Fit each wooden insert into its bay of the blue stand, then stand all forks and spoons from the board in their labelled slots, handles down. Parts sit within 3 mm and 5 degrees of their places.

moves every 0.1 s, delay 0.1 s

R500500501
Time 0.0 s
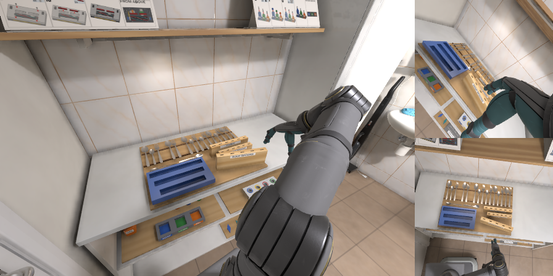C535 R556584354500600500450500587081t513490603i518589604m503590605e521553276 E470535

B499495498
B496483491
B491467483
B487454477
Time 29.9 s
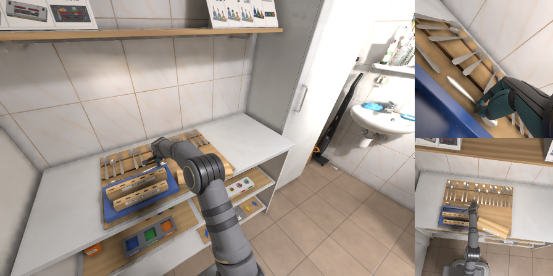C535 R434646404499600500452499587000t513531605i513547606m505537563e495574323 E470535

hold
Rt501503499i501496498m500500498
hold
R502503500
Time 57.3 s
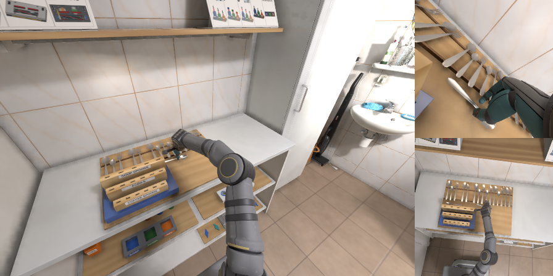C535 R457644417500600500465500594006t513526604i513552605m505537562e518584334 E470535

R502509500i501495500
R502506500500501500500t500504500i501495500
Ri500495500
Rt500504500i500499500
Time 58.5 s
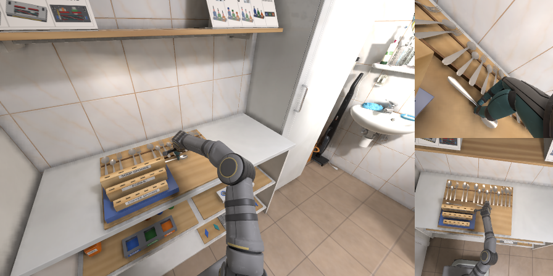C535 R457646417500600500466499594000t513531605i514547606m505537560e518585334 E470535

R520504491
R528504488
R537504484
R544504481
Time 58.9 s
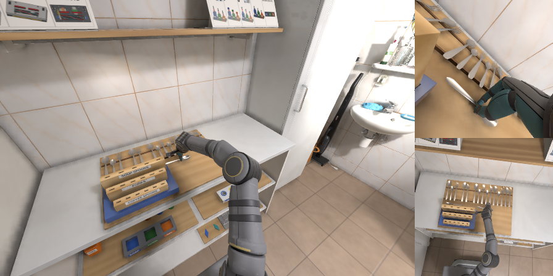C535 R462646415500600501466499594000t513531605i514547606m505537560e521582332 E470535

R550504478e535479478
R552503477500500500500e535479475
R549503478502500500500e531479473
R544503480504500501500e525479472
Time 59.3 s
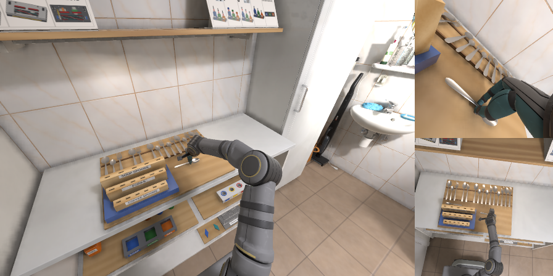C535 R476646409499600501466498594000t513531605i514547606m505537560e531575326 E470535

R535503484505501501500e517482475
R527503487504501501500
R518503491503500501500
hold
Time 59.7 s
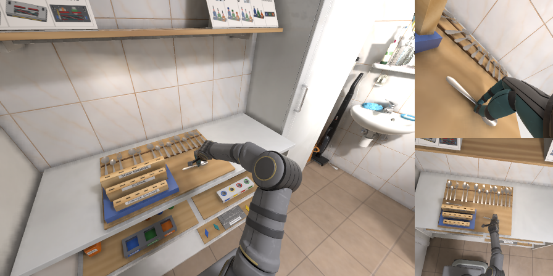C535 R486646404498600507467493594000t514532604i514547606m505537560e537569318 E470535

hold
hold
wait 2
R502502500i500497499
R502501500t500499500i500499500
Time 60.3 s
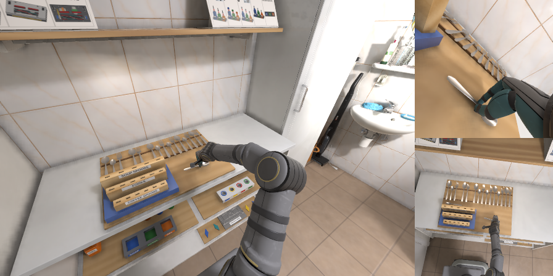C535 R487646403497600508466492594000t514533604i514548606m505537560e539568316 E470535

R502498500i500501500
R502495500t500498500i500501500
R501487500t500497500i500502499
R497481500t500497500i500503500
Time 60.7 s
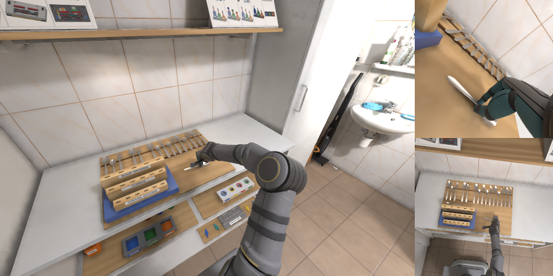C535 R488646403497600507466492594000t514532604i514549607m505537560e539568316 E470535

R483481502499499499500t499495500i499505499m500500501
R466486505497498498500i499503499m500500502
R447491510496496497500
R435494514494495496500
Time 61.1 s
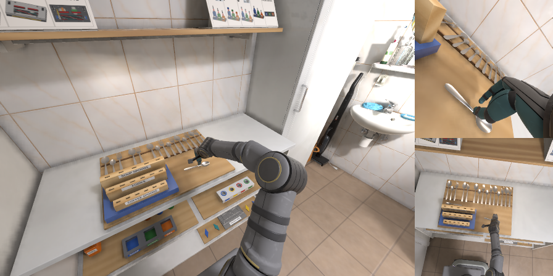C535 R486648402498600507465493594005t514528604i513553606m505537561e540575315 E470535

R428494516493494496500t499499500i500499500
R425494515493494496500e452534538
R423495512493494497500
R423495507493494497500
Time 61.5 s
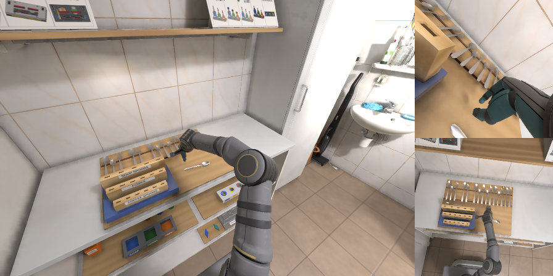C535 R464638408502600500460501592006t513526604i513553605m505537562e526575327 E470535

R423497499494495498500
R424497491495496499500
R426497482496497499500
R428497475497497500500
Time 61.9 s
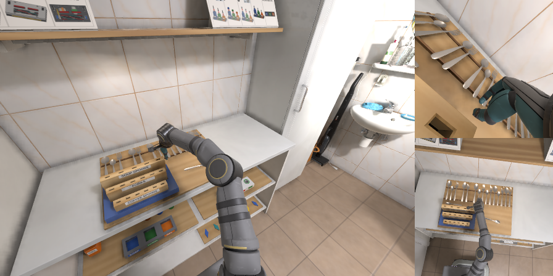C535 R440637409505600493455509589006t513526604i513552605m505537562e507586334 E470535

R431499467
R433500462
R437501457500499500500
R440502454
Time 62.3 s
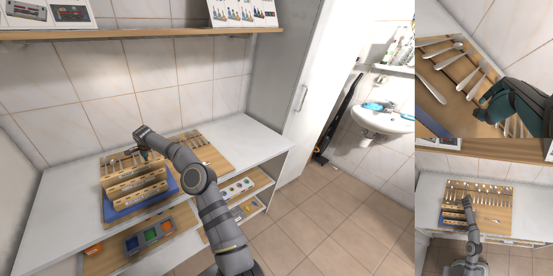C535 R419637400506599490453512588006t513526604i513552605m505537562e490591331 E470535

R450508456500498500500e471508485
R461513462
R477518475500498500500
R488519485
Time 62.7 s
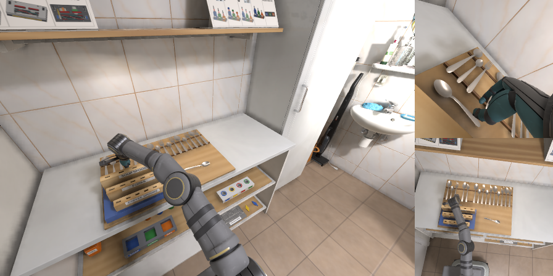C535 R402639387506599490452512587006t513526604i513552605m505537562e479594326 E470535

R496515494
R500509498
hold
hold
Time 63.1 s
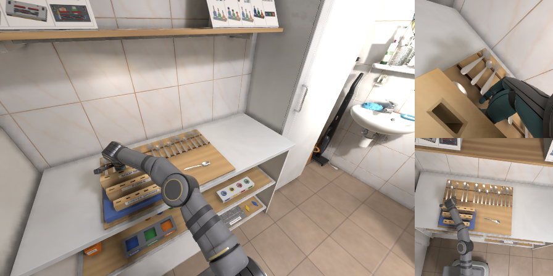C535 R399644383506599490451512586006t513526604i513552605m505537562e479594325 E470535

hold
hold
R501504500t500504500i501496500
R501508499
Ri500496500
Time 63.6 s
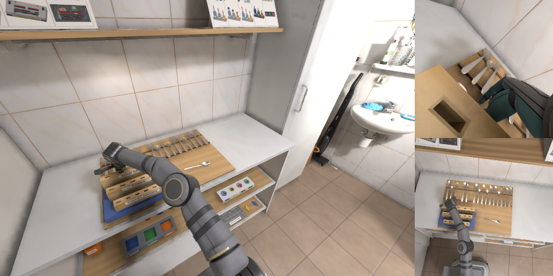C535 R399645383506599490451512586003t513528604i513551605m505537562e479594326 E470535

R501505500t500503500i500496500
Rt500498500i500496500
Ri501495500
R502503500499500499500i501494499
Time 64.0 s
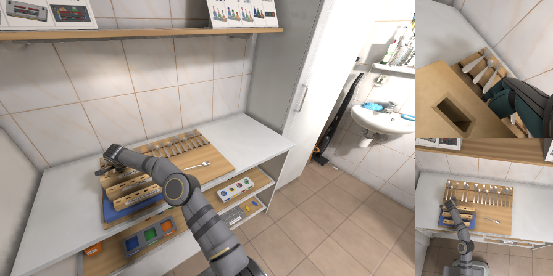C535 R399646383506599490451511586000t513529604i513547606m505537562e479594326 E470535

Rt500503500i500496499
Rm500500499
Rm500500498
Rt500503500
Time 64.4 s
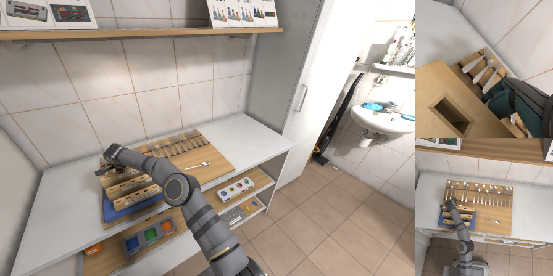C535 R399646383506599490451512586000t513530604i514546606m505537561e479595326 E470535

Ri501496499m500500498
R502503500
R506503502
R512503505
R521503511
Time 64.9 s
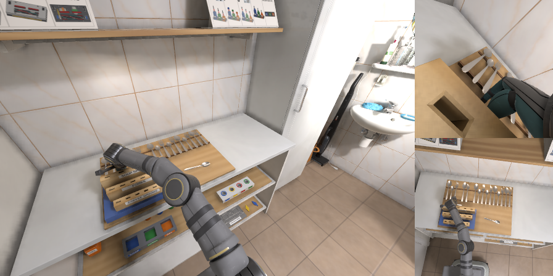C535 R400646383506599490451512586000t513530605i514545606m505537559e479595326 E470535

R530503517
R540503524
R549503529e538490516
R554503532
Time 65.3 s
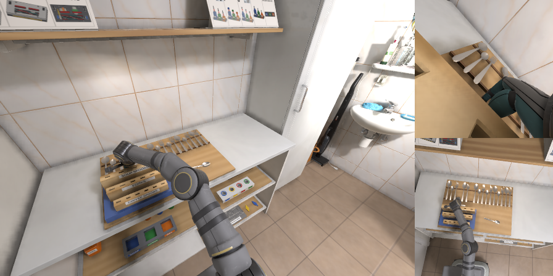C535 R408646388506599490451512586000t513529605i514544605m505537559e485592329 E470535

R557502533
R558502534
R558503533
R559503534t499504498i499499499
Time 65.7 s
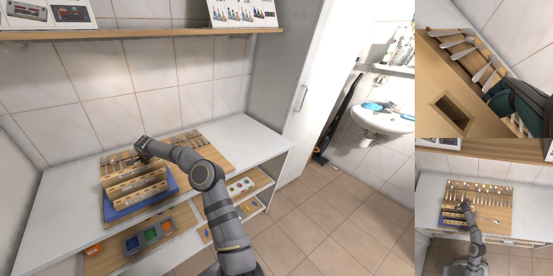C535 R424646397506599490451512586000t513529605i514544605m505537559e497589333 E470535

R559503534e535502508
R559502534e533505508
R558502532
R561502526
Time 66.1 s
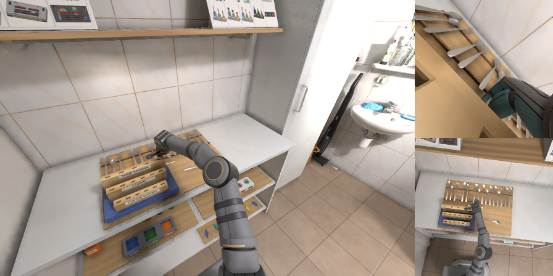C535 R441646407506599489451512586000t513529604i514544605m505537559e507589335 E470535

R562502519
R559502513
R554502510
R544502507
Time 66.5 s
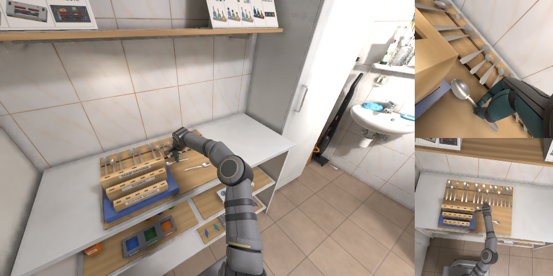C535 R458646413506599490451512586000t513529604i514544605m505537559e518588336 E470535

R534502505
R522502503
hold
hold
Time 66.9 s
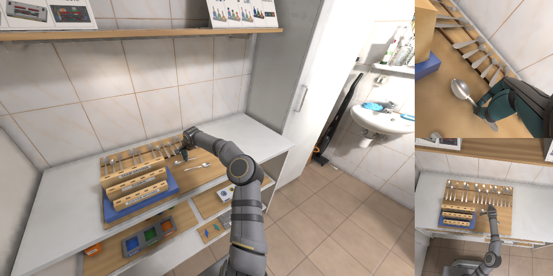C535 R468646414506599490451512586000t513530604i514544605m505537559e525587335 E470535

hold
hold
Rt500503500i500499500
R503501501t500501500
R503498501t500499500i500501500
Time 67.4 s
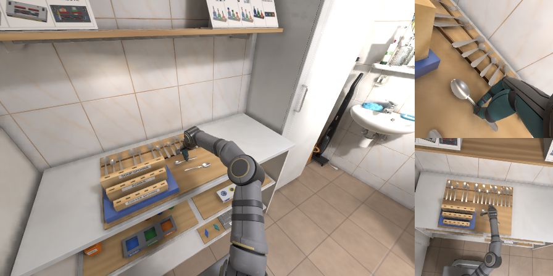C535 R468646414506599490451512586000t513530604i514544605m505537559e525587334 E470535

R503495501t500499500i500502500
R502488501t500498500i500503500e502499498
R500480500t500497500i500503500e501497498
R500475500t500497500i499506500m500500501
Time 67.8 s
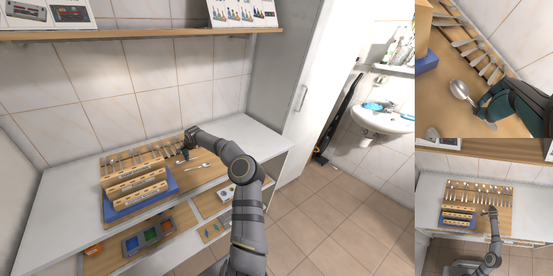C535 R469645414506599489451512586001t513528605i514546605m505537559e526586334 E470535

R500473500t500499500i499506500m500500502
R500476500
R499481500m500500502
R500488500
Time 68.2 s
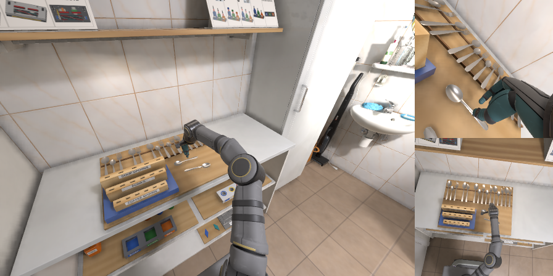C535 R469638414507599489451512586006t513526605i513552605m505537561e525585333 E470535

Rt500499500
hold
R500499500
hold
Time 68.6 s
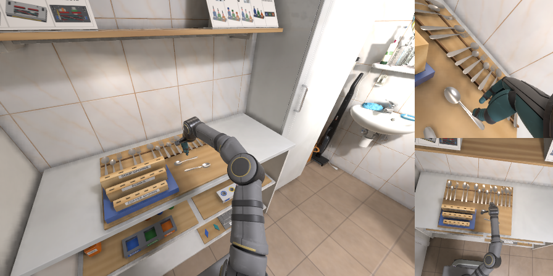C535 R469635414507599489451512586007t513525605i513553605m506537562e525584333 E470535

hold
B503499500
B512495500
B525488500
B538482500
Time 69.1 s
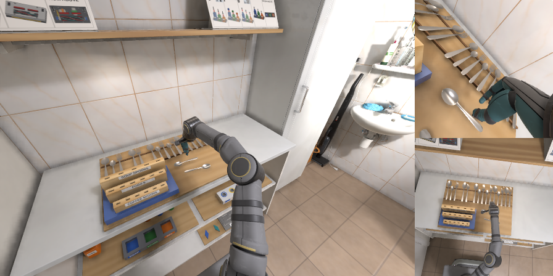C535 R469634416507599490451512586007t513525605i513553605m506537562e525584334 E470535

B548478501
B554475501
B558474501
B558474500
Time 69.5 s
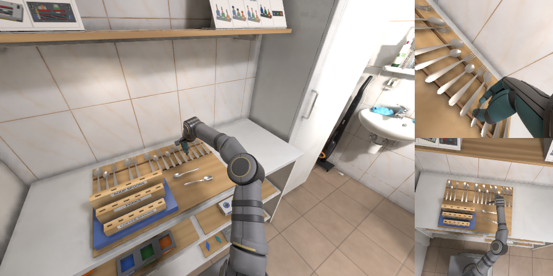C535 R469636415507599490452512587007t513525605i513553605m506537562e525585330 E470535

B554475500
B546478500
B537483501
B525489501
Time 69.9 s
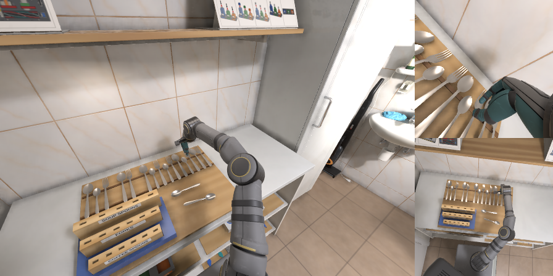C536 R472639413507599489451513586007t513525605i513553605m506537562e528588329 E470535

B511495500
hold
hold
hold
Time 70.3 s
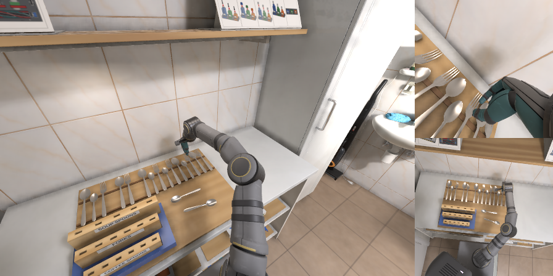C535 R473637412506599489451512586007t513525605i513553605m506537562e528586331 E470535

hold
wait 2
E507504
E530519
E561539
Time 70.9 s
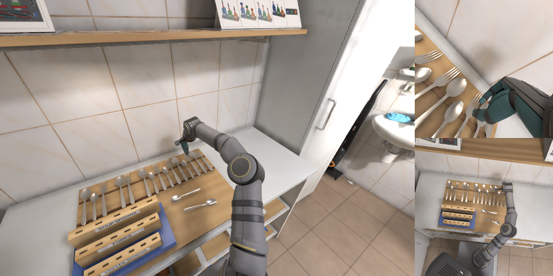C535 R473637413507599489451512586007t513525605i513553605m506537562e528586331 E470535

E588557
E598563
E586555
E556535
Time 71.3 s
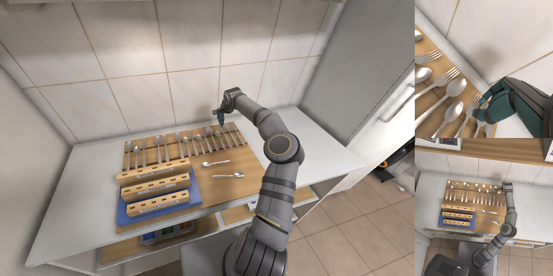C544 R517632415504599488474512596007t513525605i513553605m506537562e551582322 E487546

hold
hold
hold
hold
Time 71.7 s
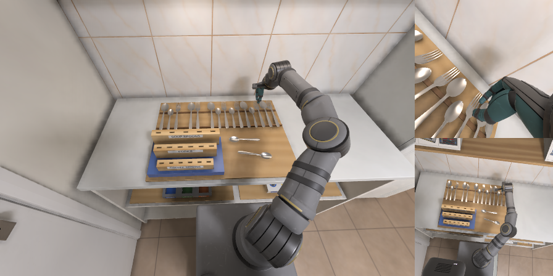C552 R561629409501599488498512599007t513525605i513553605m506537562e572579310 E498553

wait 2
Ri500501500
Rt499496501i499507502
Rt499484502i499519502
Rt500472500i500527500
Rt500470498i500528497
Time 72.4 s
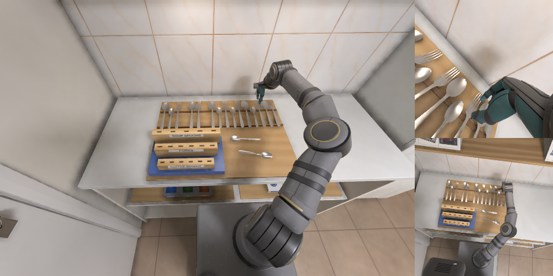C553 R563629408501599488499512599022t512517606i512565607m506537562e572579310 E498553

Rt501478497i501519497
hold
hold
hold
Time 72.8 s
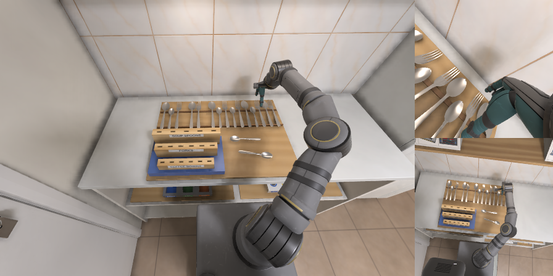C553 R563629408501599488499512599059t513491604i513588604m505537562e572579310 E498553

hold
R500500500e493493500
Re487486500
Re482482500
Re479481500
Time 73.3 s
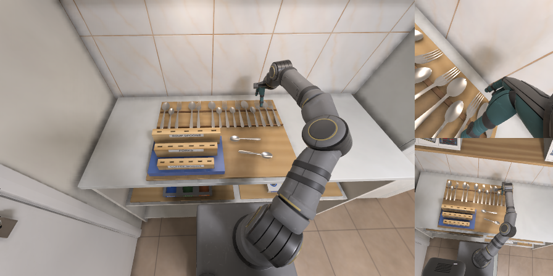C553 R562629408501599487499513599060t513490603i513588604m505537562e571577310 E498553

Re478483501
Re478484501
Re478486502
hold
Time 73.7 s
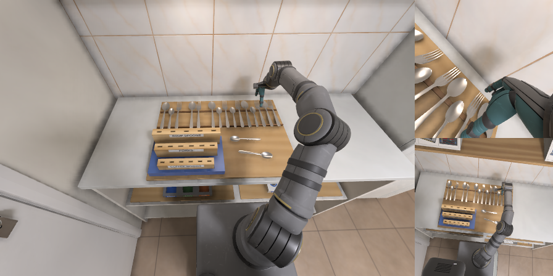C553 R562629408501599487499513599060t513490603i513587604m505537562e564572310 E498553

hold
hold
hold
hold
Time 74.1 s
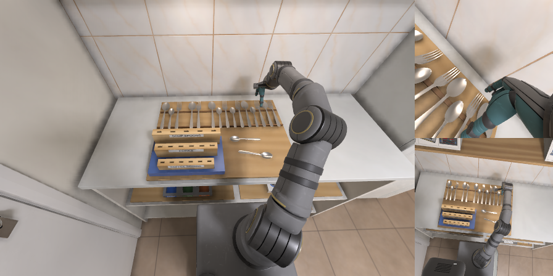C553 R565630407501599488499512599060t513490603i513587604m505537562e563571309 E498553

hold
hold
B502500499
B504500499
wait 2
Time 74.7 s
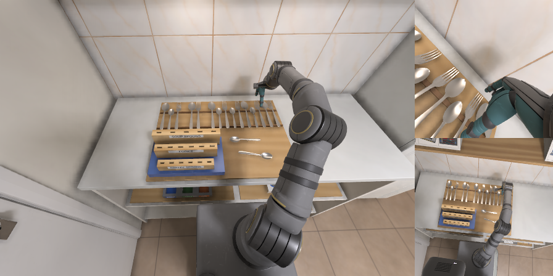C553 R565630407501599488499512599060t513490603i513587604m505537562e563570309 E498553

hold
hold
hold
R497500501500496500500t500503501i500496501
R494500501500492500500t500508501i500491498
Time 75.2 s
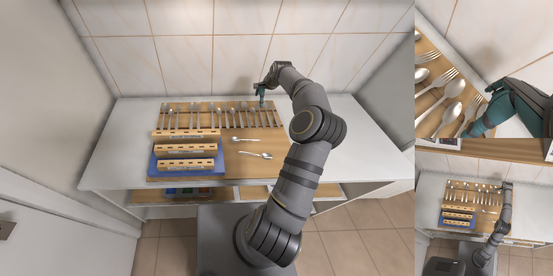C553 R565630407501599488499512599060t513490603i513587604m505537562e563570309 E498553

R487501503499485501500t500511497i500488492
R480501505498480501500t500512491i500490489
R473502506498476501500t500511487i500491487
R468501507498474501500t500510489i500490493
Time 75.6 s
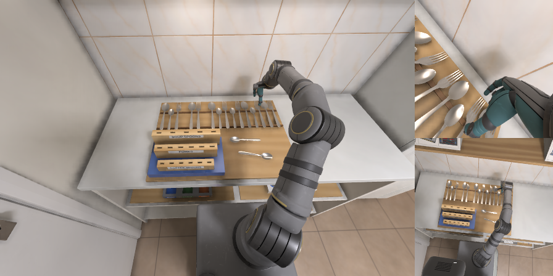C553 R562631408502599487487513598041t513502602i513573599m505537562e564573311 E498553

R465501507499474502500t500511493i501490496
R462501506499474502500t500510497i501490499
R460501504499474502500t501510499i502489500
R458502503500473502500t501510500i500495500
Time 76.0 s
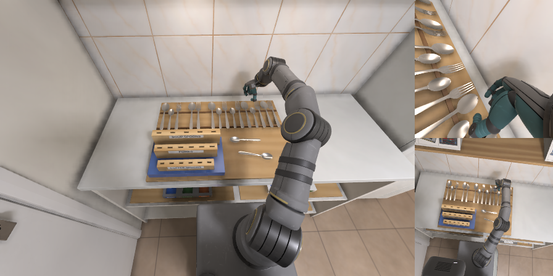C553 R552631410504599486461515591022t513514591i514562591m505537562e562579316 E498553

R456502501500473502500i500495500
R455502500501473502500t501505500
R453502498501473502500t499495499
R452503496502473502500t499495499i500497499m500500499
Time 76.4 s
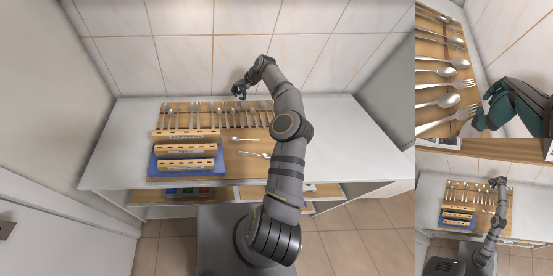C553 R539632411506599487436514576009t514524591i515554592m505537562e557585320 E498553

R449503494502474502500t500501500i500499500m500500501
R448503492502474502500t501503500m500500501
R445504490502474502500t501504500
R443504488503473503500t500499500
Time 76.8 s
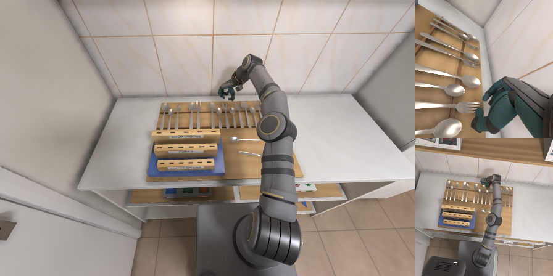C553 R523633410508599491417511555009t514523591i515553591m506537562e549590324 E498553

R441506485503473503500t500500499i500499500m500500498
R439507483503473503500t500499500i500499500m499500500
R436508480504474503500t500501500m500500499
R435509478504474503500t500501500m500500499
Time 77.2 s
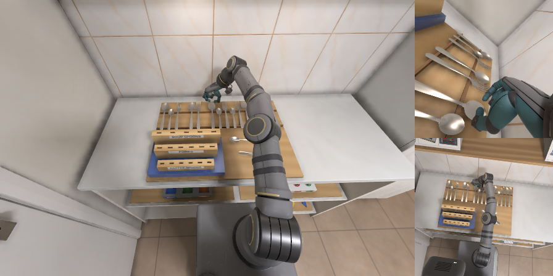C553 R506634406507600497405507530009t514523590i515552592m505537562e541593326 E498553

R440511478504477503500t500502500i500501500m500500501
R449514479503480502500m500500501
R465517485502486502500
R482519491
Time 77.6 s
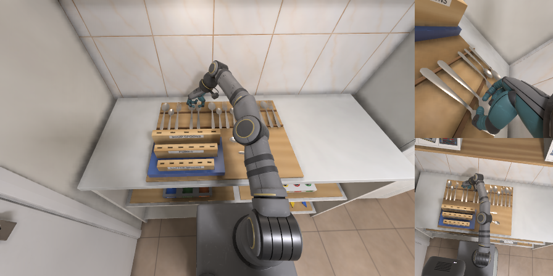C553 R487638400504600502400504505007t514525590i515553592m505537562e533595326 E498553

R493515496
hold
hold
hold
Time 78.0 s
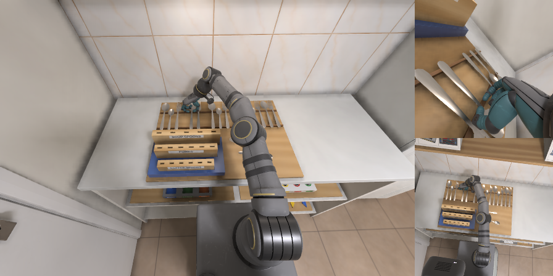C553 R482643398503600503400503498007t515525590i515553592m505537562e533596326 E498553

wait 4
R501499500
hold
hold
R501503500t500504500i500495500
R501505500
R501506500t500504500
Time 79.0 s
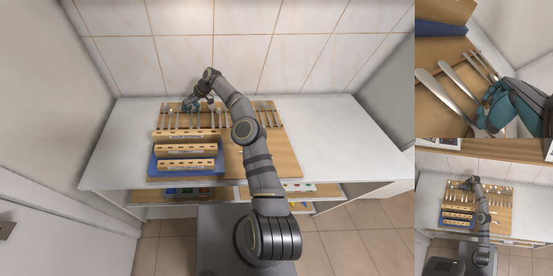C553 R482643398503600503400503498006t515526590i515552592m505537562e533596326 E498553

Ri501495500
R501501500t500497500i501495500
Rt500498500i500499500
Rt500502499i500499499m500500499
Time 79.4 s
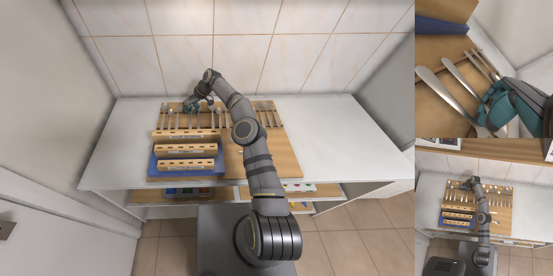C553 R482644398503600503400503498001t514528590i516547592m505537562e533597326 E498553

Rt501504498i500499498m500500497
Rt501505498i501497498
Rm500500497
Rt500503499m500500497
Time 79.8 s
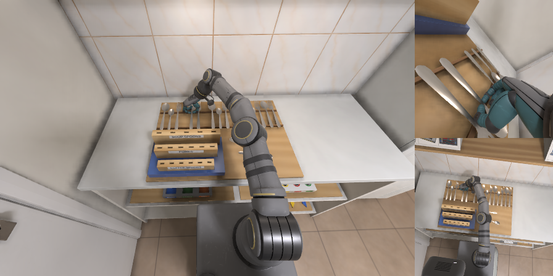C553 R482645398503600503400503498000t515529590i516546591m505537560e533597326 E498553

hold
Rm500500497
R501496500
R500492500
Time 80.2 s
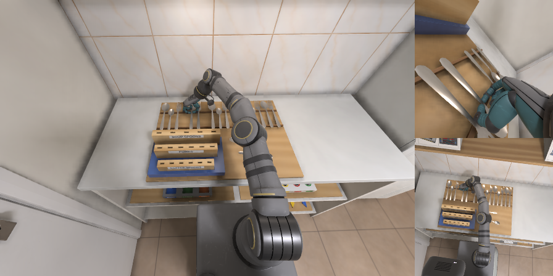C553 R482645398503600503400503498000t515529590i516546591m505537557e533597326 E498553

R500485500503499501500
R498478501506498501500
R495475501512495503500e519479496
R490474500517493505500
